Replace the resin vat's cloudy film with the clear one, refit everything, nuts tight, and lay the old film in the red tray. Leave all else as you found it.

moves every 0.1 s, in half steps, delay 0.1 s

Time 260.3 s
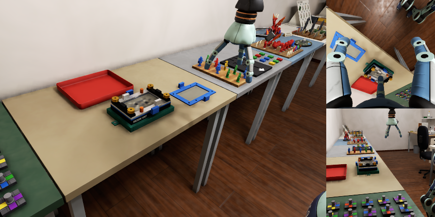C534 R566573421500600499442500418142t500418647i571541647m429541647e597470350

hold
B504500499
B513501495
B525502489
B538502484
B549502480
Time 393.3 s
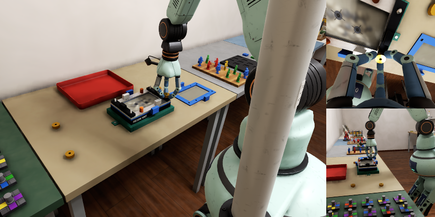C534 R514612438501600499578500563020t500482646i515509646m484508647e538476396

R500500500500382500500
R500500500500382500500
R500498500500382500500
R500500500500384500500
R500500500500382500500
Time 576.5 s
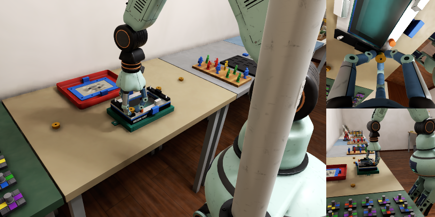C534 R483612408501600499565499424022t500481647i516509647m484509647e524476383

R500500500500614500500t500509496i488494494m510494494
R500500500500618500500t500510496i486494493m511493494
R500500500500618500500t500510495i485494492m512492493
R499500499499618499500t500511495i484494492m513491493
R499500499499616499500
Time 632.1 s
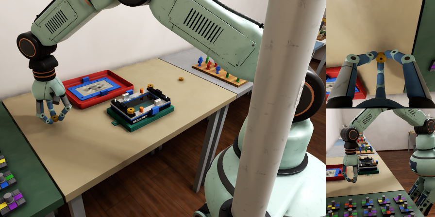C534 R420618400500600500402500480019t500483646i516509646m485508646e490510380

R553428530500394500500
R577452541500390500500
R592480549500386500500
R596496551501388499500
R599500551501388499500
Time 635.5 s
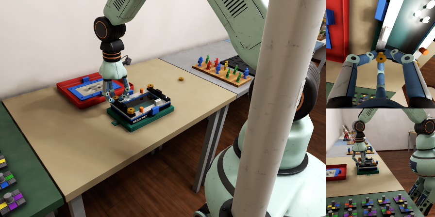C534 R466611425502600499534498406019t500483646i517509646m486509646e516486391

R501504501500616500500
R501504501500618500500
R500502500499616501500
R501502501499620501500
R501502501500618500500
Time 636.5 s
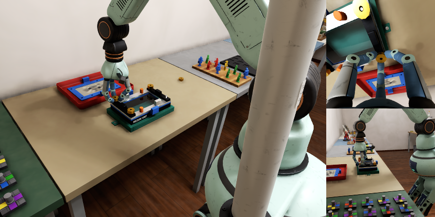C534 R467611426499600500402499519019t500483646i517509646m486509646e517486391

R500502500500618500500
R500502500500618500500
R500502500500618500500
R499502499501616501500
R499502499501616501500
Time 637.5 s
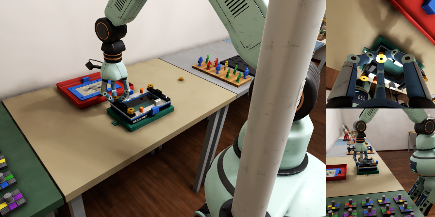C534 R466612425502600501582498558019t500483646i516510646m486509646e516486390

R500502500500618500500
R500500500500616500500
R500500500500610500500
R500502500500570500500
hold
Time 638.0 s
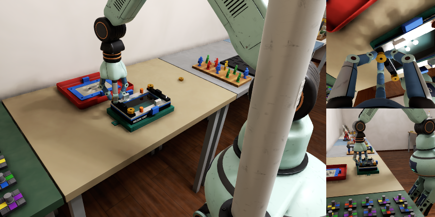C534 R466612425502600500595498469019t500483646i516510646m486508646e516486390

hold
hold
R501500501t500506497i490496496m508496496
R503498503500490503500t500499500i499500500m501500500
R503498503498448504500t500498500i502501500m498501500
R501498501499404501500t500496500i504502500m497502500
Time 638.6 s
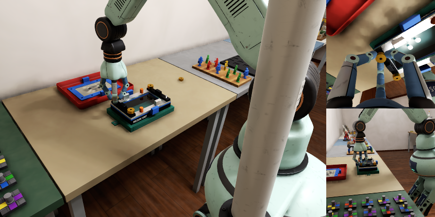C534 R466611425501600499596499473022t500481647i517510647m484509647e516486391

R499500501500386500500
R499500501501384501500i502501500
R500500500501382501500t500499500m499501500
R500500500500384500500m499501500
R500500500500384500500t500499500m499501500
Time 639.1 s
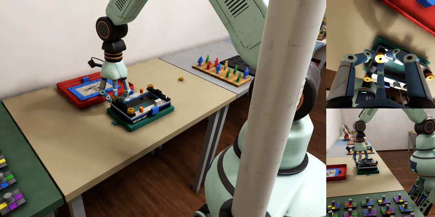C534 R466611425501600500569500572029t500478646i520512646m481511646e516486391

R500500500500382500500m499501500
R500500500500384500500t500499500
R500500500500380500500m499500500
R500500500500382500500
R500500500500382500500
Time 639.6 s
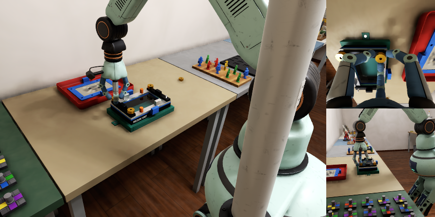C534 R466611425501600500455501589030t500477646i520512646m480512646e516486391

R500500500500382500500
R500500500500380500500
R500500500500384500500
R500500500500382500500
R500500500500382500500
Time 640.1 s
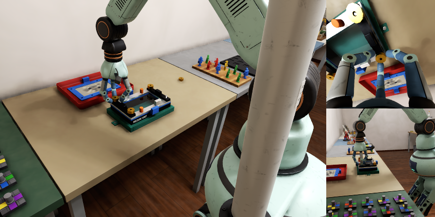C534 R466611425501600499400501509031t500477646i520512646m480512646e516486391

R500500500500382500500
R500500500500384500500
R500500500500384500500
R500500500501382501500
R500500500501384501500
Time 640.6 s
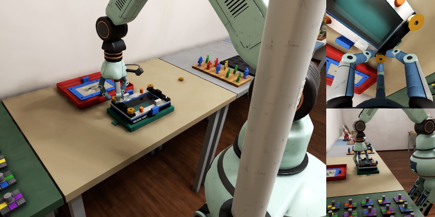C534 R466611425501600499449500414031t500477646i520512646m480512646e516486391

R500500500500380500500
R500500500500382500500
R500500500500382500500
R500500500500392500500
R500500500501432501500
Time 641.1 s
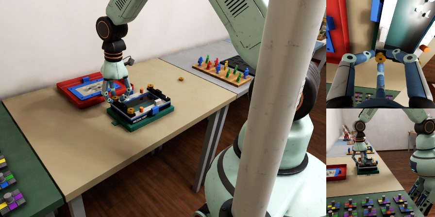C534 R466611425501600499554499416031t500477646i520512646m480512646e516486391

R500500500501476501500
hold
hold
R499502499t500505500i496498500m504498500
R499502499499502499500
R499500499499504499500t500505500i496498500m504498500
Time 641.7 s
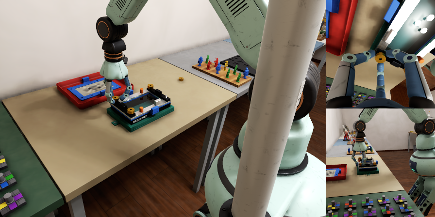C534 R466611425500600499570500429029t500478646i519511646m480511647e516486391

R500500500500504500500t500500501i500499500m504498500
R500500500501504501500t500499500m504498500
R500500500500512500500t500502499i498499499m501499499
R500500500500550500500t500507498i492496497m506496497
R499500501500594500500t500510497i489494495m510494495
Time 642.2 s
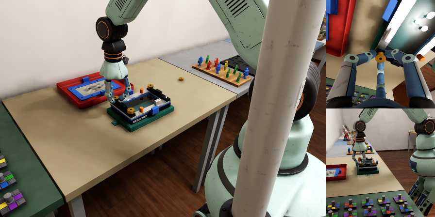C534 R466611425501600499566499425023t500480647i518510647m485509647e516486391

R500500500500614500500t500507497i491495496m508494496
R500500500500618500500t500508496i490494495m509493495
R500500500499616499500t500509496i489494495m510492494
R500500500499618499500t500510496i488493494m511491494
R500500500500618500500t500511495i487493493m512491493
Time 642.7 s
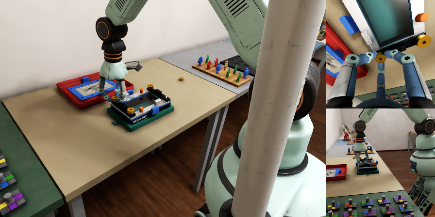C534 R466611425501600499471500404020t500482647i516509646m486510646e516486391

R500500500500618500500
R501500499500620500500
R501500499500616500500
R500500500500618500500
R500500500500618500500
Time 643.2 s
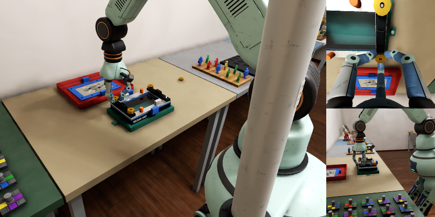C534 R466612425501600500401501484019t500482647i516509646m486509646e516486391

R500500497499616501500
R500500497499618501500
R499500499499620499500i488493494m511490493
R499500499499618499500
R499500499500618500500
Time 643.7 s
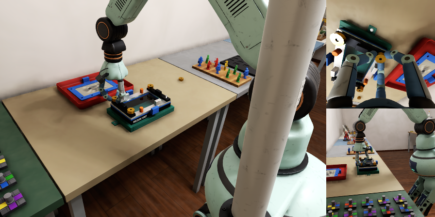C534 R466612425501600499443501582019t500482646i515509646m485509646e516486391

R499500499501616501500
R499500499500618500500
R499500499500620500500
R499500499500616500500
R499500499500616500500
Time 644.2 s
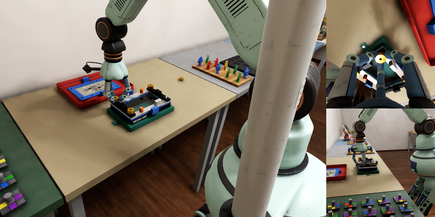C534 R466612425501600499549500587019t500482646i515510646m485509646e516486391

R499500499500616500500
R497500500500618500500
R497500500500618500500
R497500500500610500500
R499500501500570500500
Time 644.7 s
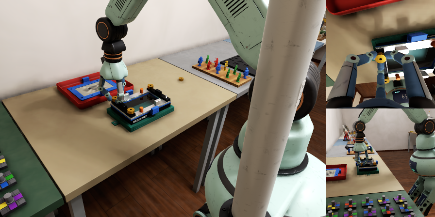C534 R466612425501600499600499496019t500482646i515510646m485509646e516486391

R500500500500524500500
hold
hold
R499500501500498500500t500508496i491494495m509493495
R499498501501488501500t500503499i497498499m503497499
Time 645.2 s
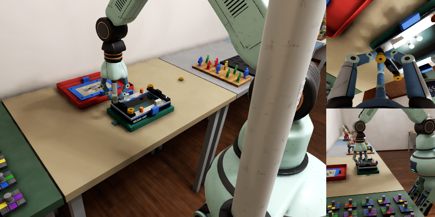C534 R466612425501600499594499465019t500482646i515510646m485509646e516486391

R500498500501448501500t500499500i501500500m499500500
R499500499500406500500t500497500i503501500m498501500
R499500499500386500500t500496500i504501500m497502500
R500500500500384500500
R500500500500384500500t500498500i501500500m498502500
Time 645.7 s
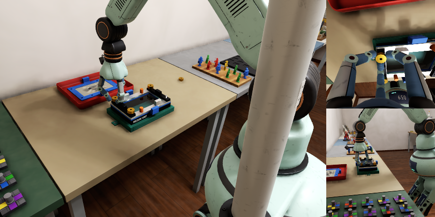C534 R466612425501600499597500525026t500479647i518511646m483510647e516486391

R500500500500384500500i501500500
R500500500500382500500t500499500m499501500
R500500500500382500500m499500500
R500500500500384500500
R500500500500384500500
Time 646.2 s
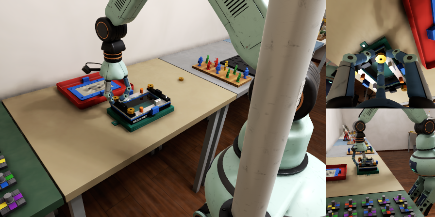C534 R466612425501600499520500598030t500477647i520512647m480512647e516486391

R500500500500382500500
R500500500500382500500
R500500500500382500500
R500500500500384500500
R501500501500384500500
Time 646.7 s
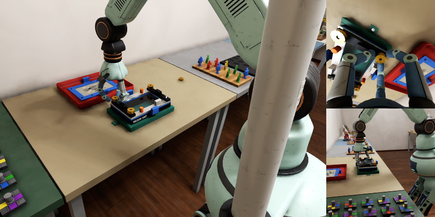C534 R466612425501600500421501561031t500477647i520512647m480512647e516486391

R501500501500384500500
R500500500500382500500
R499500499500384500500
R500500500500384500500
R500500500500382500500
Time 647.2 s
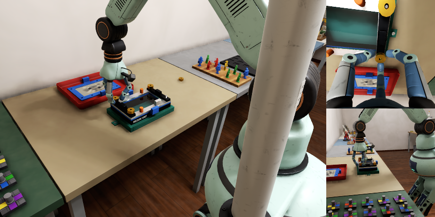C534 R466612425501600500410500457031t500477647i520512647m480512647e516486391

R500500500500382500500
R500500500500382500500
R500500500500382500500
R500502500500382500500
R500500500500382500500
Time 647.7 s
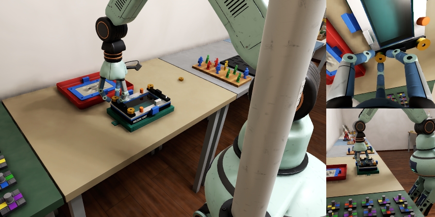C534 R466611425501600499500499400030t500477647i520512646m480512647e516486391

R500500500501390501500
R500500500501432501500
R500500500500476500500
hold
hold
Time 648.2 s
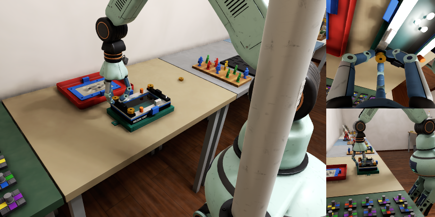C534 R466612425501600499568499427030t500477647i520512646m480512647e516486391

R500500500500502500500t500505500i496498500m505497500
hold
R500500500500504500500t500505500i496497500m505497500
Rt500505500i500499500m505497500
R500500500500504500500t500503498i497498498m503498498
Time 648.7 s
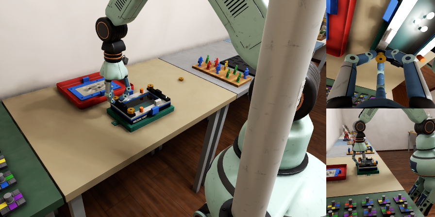C534 R466612425501600499567499426023t500481647i517510647m484510647e516486391

R500502500500512500500t500506497i491495496m508495495
R500502500500550500500t500508496i489494495m510494494
R500500500500594500500
R500500500500612500500m509493495
R500500500500616500500t500509496i488494494m510492494
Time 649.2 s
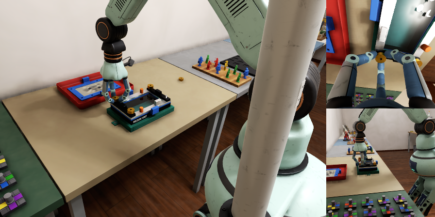C534 R466612425501600499534499406020t500482646i517509646m486509646e516486391

R500500500500616500500t500510495i487494493m512491493
R500500500500618500500t500511495i486493493
R500500500499618499500
R500500500499620499500
R500500500500616500500
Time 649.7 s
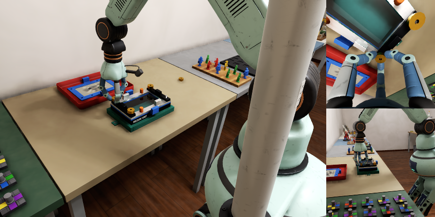C534 R466612425501600499430500428020t500482646i516509646m485509646e516486391

R500498500500618500500
R500500500500618500500
R499500499500618500500
R499498499500618500500
R500500500500618500500
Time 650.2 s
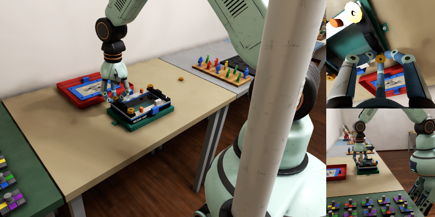C534 R466612425501600499405501530020t500482646i516509646m485509646e516486391

R499500499500616500500
R499500499500618500500
R499500499500616500500
R499500499500618500500
R499500499500616500500
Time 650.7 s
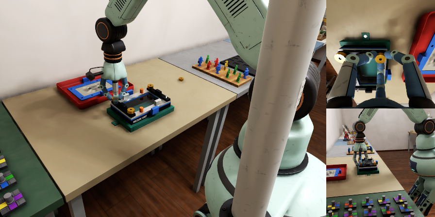C534 R466612425501600499497501600020t500482646i515510646m485509646e516486391

R499500499501618501500
R499500499501618501500
R499500499500618500500
R500500500500616500500
R500500500500616500500
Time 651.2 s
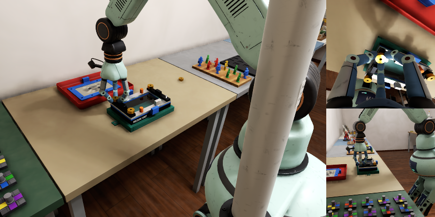C534 R466612425501600499584500555020t500483646i516510646m485509646e516486391

R499500499500616500500
R499500499500610500500
R500500500500568500500
R500500500500522500500
Rt500508496i490494495m510491494
